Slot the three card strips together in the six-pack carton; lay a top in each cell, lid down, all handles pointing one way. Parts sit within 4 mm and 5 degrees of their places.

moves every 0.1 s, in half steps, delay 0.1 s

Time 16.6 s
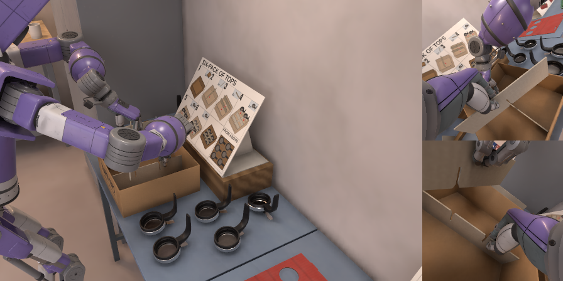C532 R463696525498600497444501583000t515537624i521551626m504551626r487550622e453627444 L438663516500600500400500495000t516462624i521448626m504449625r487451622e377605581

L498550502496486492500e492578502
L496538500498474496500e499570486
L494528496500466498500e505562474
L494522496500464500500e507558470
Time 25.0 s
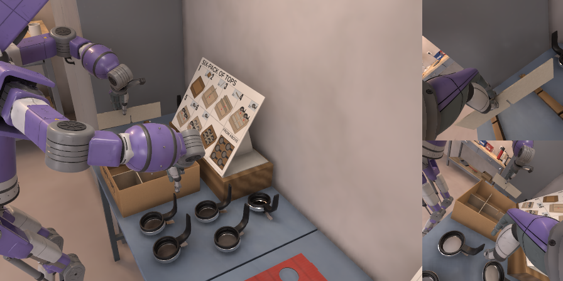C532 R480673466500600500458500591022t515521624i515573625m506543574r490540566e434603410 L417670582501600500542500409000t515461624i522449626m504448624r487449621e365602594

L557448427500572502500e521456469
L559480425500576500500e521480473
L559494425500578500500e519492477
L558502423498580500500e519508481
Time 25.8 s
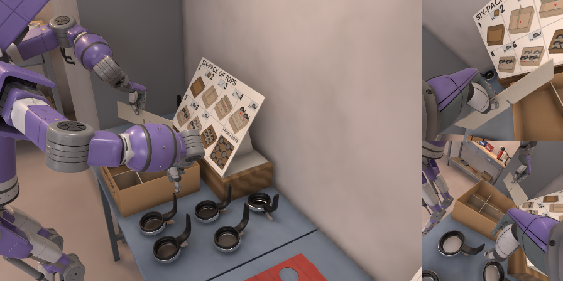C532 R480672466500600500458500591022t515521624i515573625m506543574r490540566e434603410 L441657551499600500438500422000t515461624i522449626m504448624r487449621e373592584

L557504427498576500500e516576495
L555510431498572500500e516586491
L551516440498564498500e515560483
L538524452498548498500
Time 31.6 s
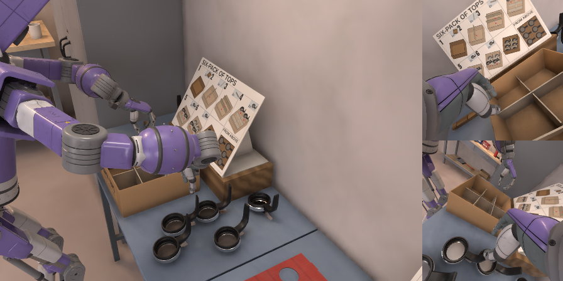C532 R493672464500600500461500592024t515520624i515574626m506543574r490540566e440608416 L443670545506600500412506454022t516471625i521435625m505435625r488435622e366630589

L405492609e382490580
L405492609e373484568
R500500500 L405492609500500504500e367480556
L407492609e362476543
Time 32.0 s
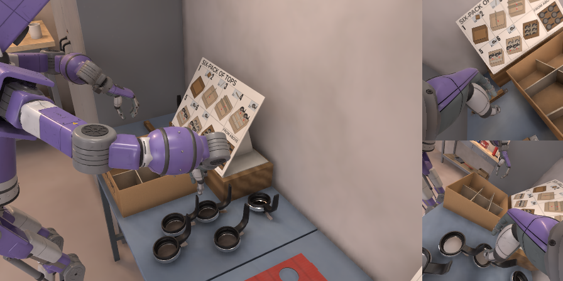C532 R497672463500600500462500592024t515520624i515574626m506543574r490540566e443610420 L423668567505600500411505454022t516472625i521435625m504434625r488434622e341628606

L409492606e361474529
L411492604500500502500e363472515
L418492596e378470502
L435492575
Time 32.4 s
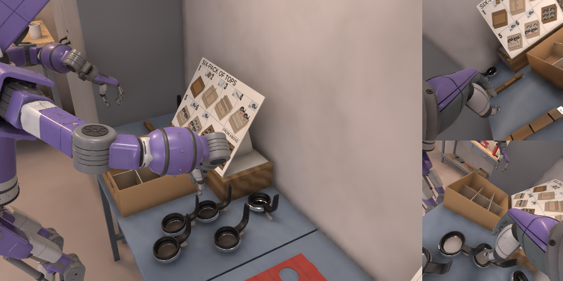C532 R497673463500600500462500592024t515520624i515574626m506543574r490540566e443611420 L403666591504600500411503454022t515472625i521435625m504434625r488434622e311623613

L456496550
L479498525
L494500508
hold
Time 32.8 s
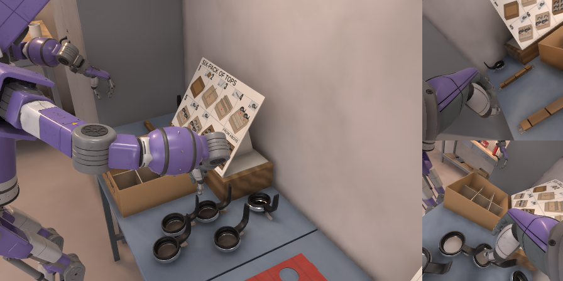C532 R497672463500600500462500592024t515520624i515574626m506543574r490540566e443611420 L393665602504600500411503454022t515471625i521435625m504434625r488434622e296619612

hold
R500522500t500502500i500497500
R500544500t500504500i500495500
R500554500t500504500i500495500
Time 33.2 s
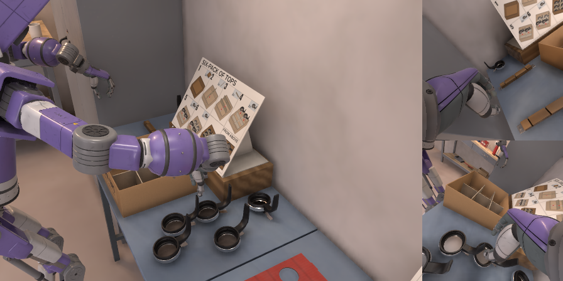C532 R497676463500600500462500592022t515521624i515573626m506543574r490540566e443611420 L392665603503600500411503454022t515471625i521435625m504434625r488434622e296619611

R500552500t500504500i500495500
R500546500t500503500i500495500
R500534500t500503500i500495500
R500518500t500503500i500495500
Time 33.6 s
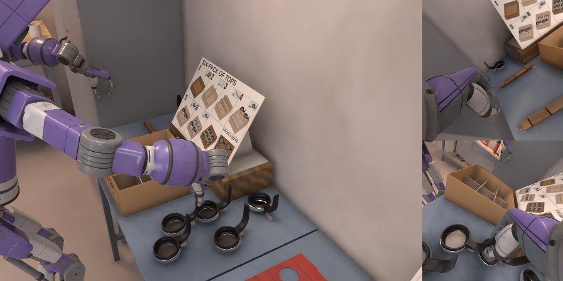C532 R497686463500600500462500592015t515525624i515567626m506543574r490540566e444614422 L392665603503600500411503454022t515471625i521435625m504434625r488434622e296619612

Rt500504500i500495500
Rt500504500i501494500
Rt500504500i501494500
Rt500502500i500496499
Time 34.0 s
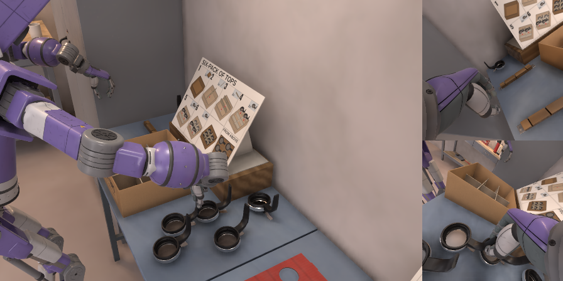C532 R497687463500600500462500592009t515529624i516562626m506543574r490540566e445615423 L392665603503600500411503454022t515471625i521435625m504434625r488434622e296619612

Rt501509497i501490496m500500498r500500498
R500496500t501516495i502484494m500500497r500500497
R500470500t502518494i503483493m500500497
R500438502t502519494i503482493m500500497r500500497
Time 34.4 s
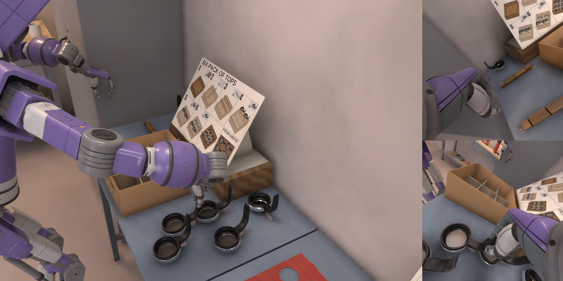C532 R497687463500600500462500592008t515529624i516560625m506544572r490540564e445615423 L393665603503600500411503454022t515471625i521435625m504434625r488434622e296619612

R498402504500504500500m500500497r500500497
R495378514500508500500m500500497
R484376537500522500500m500500497r500501497
R473386563500538500500
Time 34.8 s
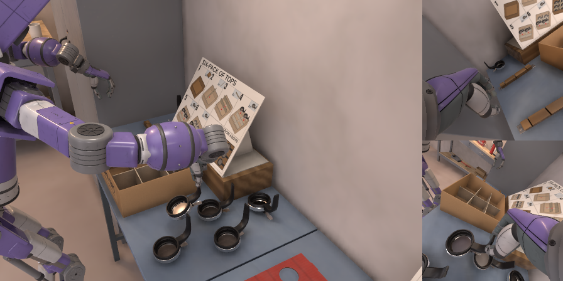C532 R496664466500600500467500594007t515529624i516560625m506544569r490540561e442609418 L393665603503600500411503454022t515471625i521435625m504434625r488434622e296619612

R460420592500554502500t502518495m500500497r500501497
R453450608500564502500
R457476598502560502500i503483494m500500497r500501498e487496485
R466494578504546500500
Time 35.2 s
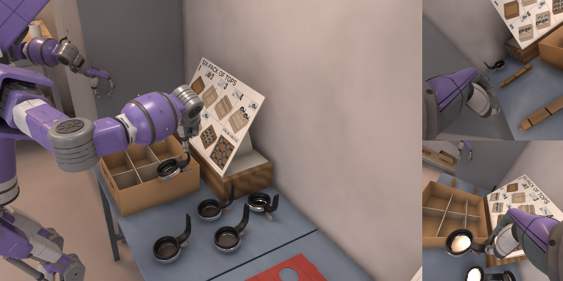C532 R488649485500600499506501600008t515529624i516560625m506544566r490541557e436603412 L392665603503600500411503454022t515471625i521435625m504434625r488434622e296619612

R471500569502540500500m500501497r500501499
R471502565500540502500
R471500565502540502500
R471500565502540500500
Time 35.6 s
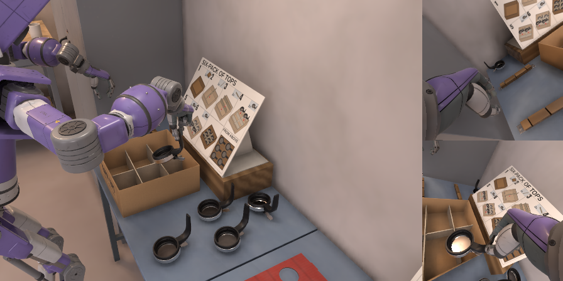C532 R481648500500600499536501593008t515530624i516560626m506545563r490543556e437604413 L393665603503600500411503454022t515471625i521435625m504434625r488434622e296619611

R471500565500540500500
R471500567500540500500
R464502588500552500500
R457500604500564500500e568542623
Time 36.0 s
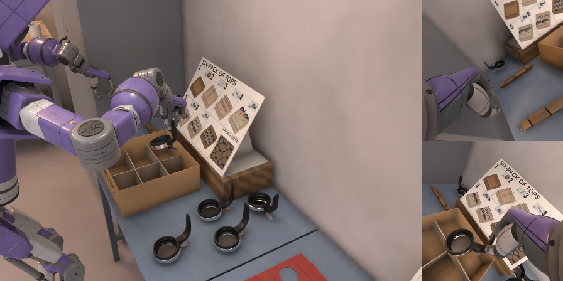C532 R475649515500600499563501578008t515530624i516560626m506545563r490543556e444608421 L393665602503600500411503454022t515471625i521435625m504434625r488434622e296619611

R462496594502556500500e556532622
R473498565502538500500
R485502531500520500500
hold
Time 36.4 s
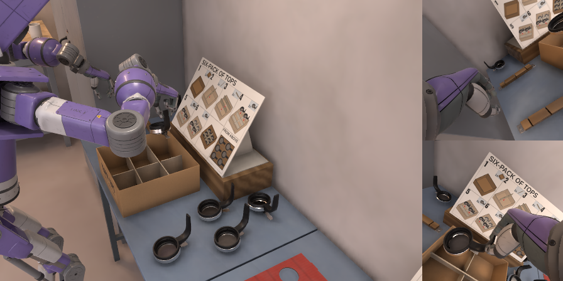C532 R467649533500600500586500551008t515530624i516560626m506545563r490543556e455616444 L393665603503600500411503454022t515471625i521435625m504434625r488434622e296619611

hold
R500500500500500500500
hold
R500504500
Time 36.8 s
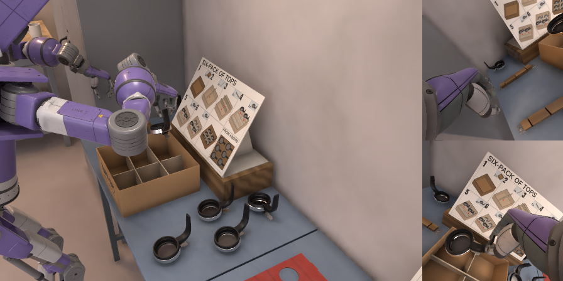C532 R467648533500600500587500550008t515530624i516560626m506545563r490543556e456616446 L393665603503600500411503454022t515471625i521435625m504434625r488434622e296618611

R498524502
R496548504
R496570504
R498584500
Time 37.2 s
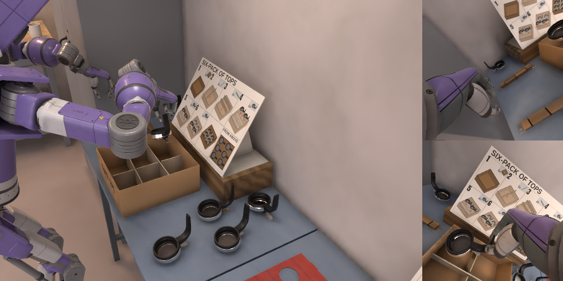C532 R467656533500600500587500550008t515530624i516560626m506545563r490543556e455618446 L392665603503600500411503454022t515471625i521435625m504434625r488434622e296618611

R500588500
R502588498
R502576496e494520494
R504558494e496512494
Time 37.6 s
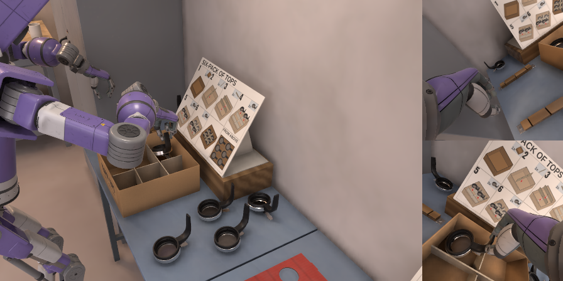C532 R467674533500600500586500550008t515530624i516560626m506545563r490543556e454625445 L393665603503600500411503454022t515471625i521435625m504434625r488434622e296618611

R506546492
R506532490
R506526490
R504526492
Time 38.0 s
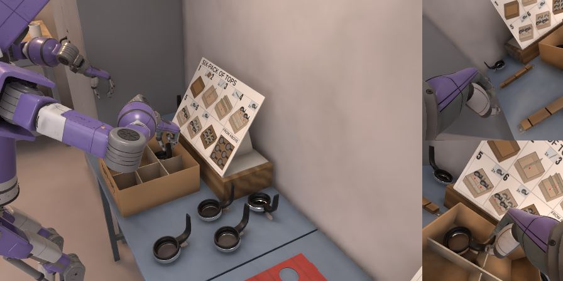C532 R468684531500600500587500550008t515530624i516560626m506545563r490543556e453627444 L393664603503600500411503454022t515471625i521435625m504434625r488434622e296619611

R502516496
hold
R500500500500502500500
hold
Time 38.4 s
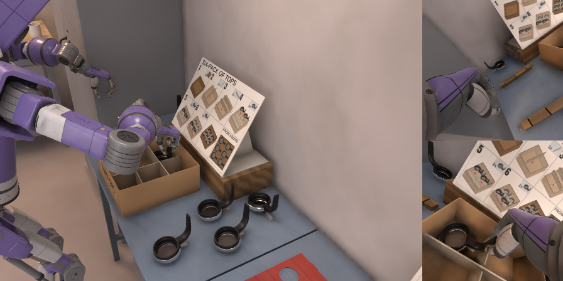C532 R469686531500600500587500550008t515530624i516560626m506545563r490543556e452628443 L392665603503600500411503454022t515471625i521435625m504434625r488434622e296619611

hold
R500498500t501514496i502486496
Rt500505499i500495499
R500498500t500499500i500501500
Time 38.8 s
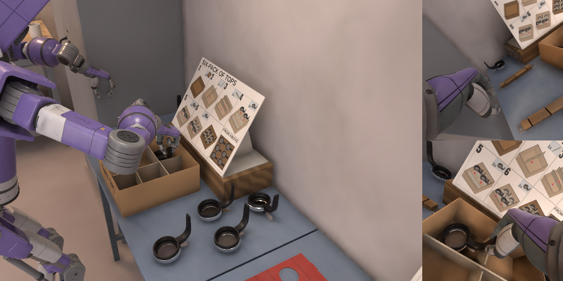C532 R469686531500600500587500549008t515530624i516561626m506545563r490543556e452628443 L393665603503600500411503454022t515471625i521435625m504434625r488434622e296619611

Rt500498500
Rt500498500i500501500
R500496500t500498500i500502500
R500476500t500495500i499507499m500500502r500499501
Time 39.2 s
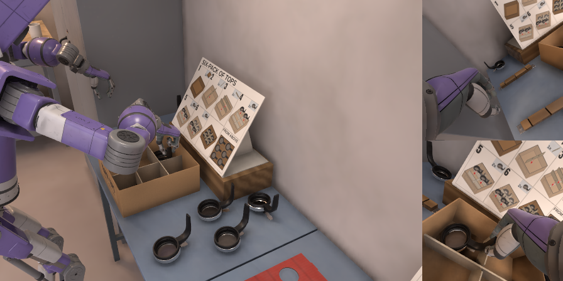C532 R469686531500600500587500549012t515527624i515563626m506545563r490543556e452628443 L393665603503600500411503454022t515471625i521435625m504434625r488434622e296619611

R500452500t500491500i500511499r500499505
R500428500t500494500m500499507r500499505
R500416500i500505500m500498508r500499506
R500424500m500499508r500499505
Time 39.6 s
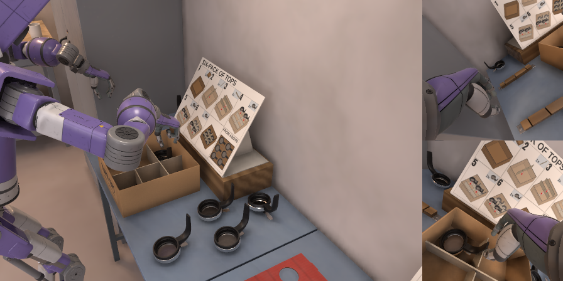C532 R469674531500600500587500549023t515520624i515573625m506544567r490541561e453625442 L393665603503600500411503454022t515471625i521435625m504434625r488434622e296619612

R500448500r500499504e506474502
R500472500e504484500
Rm500500501r500500501
hold
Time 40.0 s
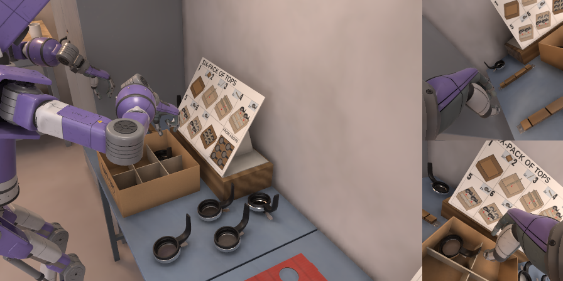C532 R469665530500600500587500549024t515520624i515574625m506543573r490540565e454620442 L392665603503600500411503454022t515471625i521435625m504434625r488434622e296619612

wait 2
B500497497
B501491491
B502484485
B502478479
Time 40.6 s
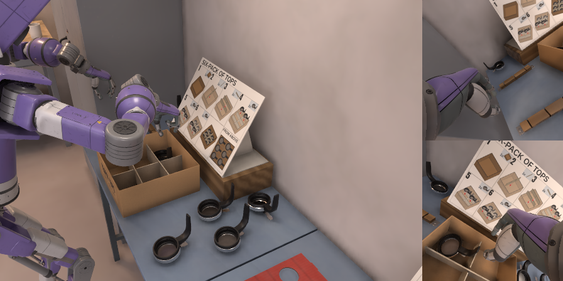C532 R470664528500600500588500548024t515520624i515574625m506543574r490540566e455621440 L394665601504600500411503455022t515471625i521435625m504434625r488434622e298619611

B503473475
B503470471
B503467468
B503466467
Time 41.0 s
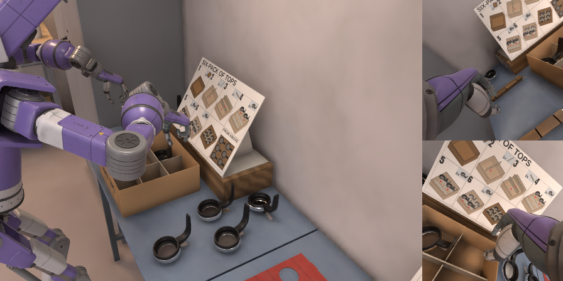C532 R481665511500600500591500542024t515520624i515574625m506543574r490540566e459620424 L411665589503600500408503462022t515471625i521435625m504434625r488434622e316619606

B503466467
B503466467
B503469470
B503472473
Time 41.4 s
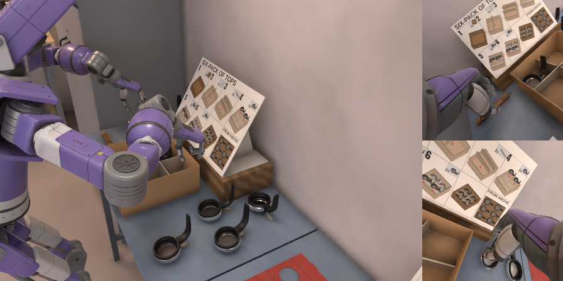C532 R493665487500600500595500533024t515520624i515574625m506543574r490540566e463620403 L432665572503600499404503471022t515471625i521435625m504434625r488434622e338619598

B502476477
B502482483
B501489489
L498500504500500500500 B501495495
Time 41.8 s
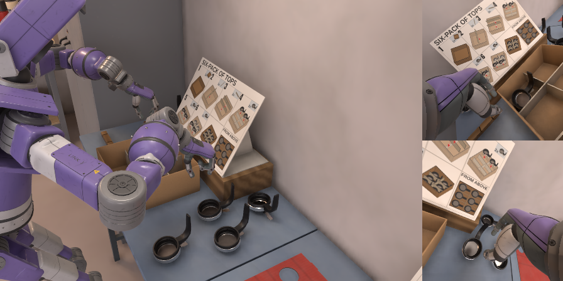C532 R501665468500600500597500526024t515520624i515574625m506543574r490540566e464620387 L446665557503600499403503478022t515471625i521435625m504434625r488434622e354619591

hold
hold
hold
hold
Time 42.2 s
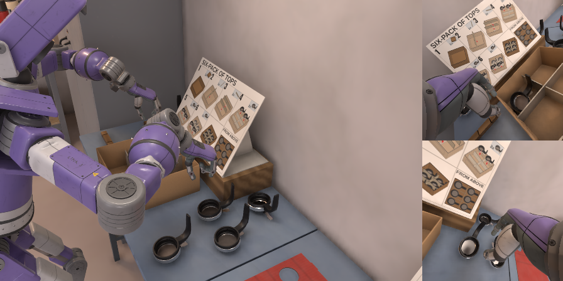C532 R501665467500600500597500525024t515520624i515574625m506543574r490540566e464621385 L447665556503600499402503479022t515471625i521435625m504434625r488434622e356619590

R524502499500496500500
R552506500500492500500
R584510500500488500500
R606512501500486500500
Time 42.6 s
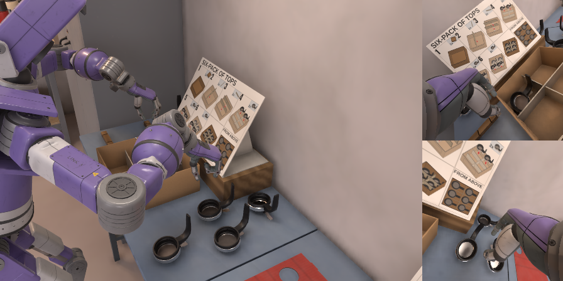C532 R507665467500600500596500528024t515520624i515574625m506543574r490540566e465621386 L447664556503600499402503479022t515471625i521435625m504434625r488434622e356619590

R616514501500484500500
R620514500502484498500
R620516498502484498500
R614518499500484498500e527502563
